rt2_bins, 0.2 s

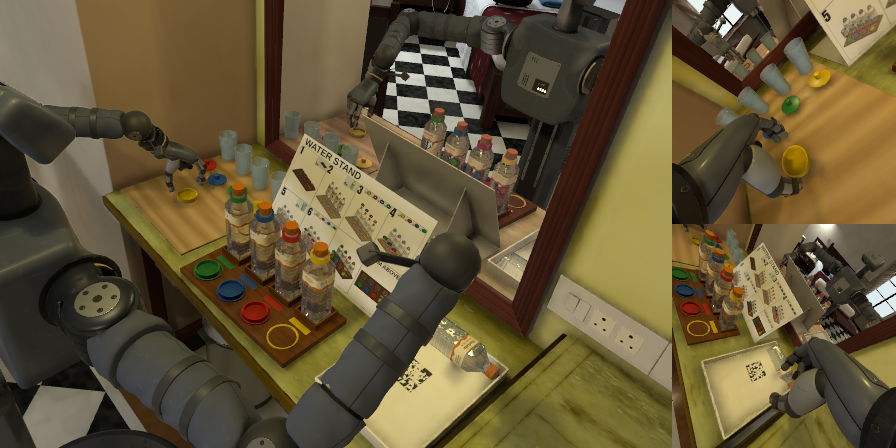R 442 -501 312, 0 0 -100, 82 57 0, 24, tips 15 20 124, 15 74 126, 6 44 74, -10 40 66, -22 39 60. L 542 338 59, 0 0 -100, -98 18 0, 65, tips 15 -7 124, 24 -87 126, 6 -87 125, -10 -41 66, -22 -39 59. Base. Camera -126 -820 966, 59 53 -62, 71 -70 7

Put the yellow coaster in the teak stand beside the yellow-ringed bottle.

0 128 128 128 128 128 128 192 128 128 128 128 128 128 128 128 128 128 128 128 128 128 128 131 131 125 128 128 128 83 128 128 128 128 128 128 128 128 128 128 128 128 128 128 128 128 128 128
